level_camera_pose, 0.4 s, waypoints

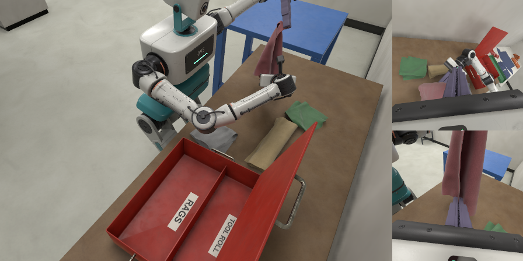R 325 736 935, 5 53 85, 100 0 -7, 2. L 344 503 951, 3 56 -83, -62 -64 -45, 2. Base. Camera 904, 0 76 65, 100 -1 0
R581684484505553585600500493002 L586626488503556417438436455002 B500500500

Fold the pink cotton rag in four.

R581684484505553585600500493000 L586626488503555417438436455002
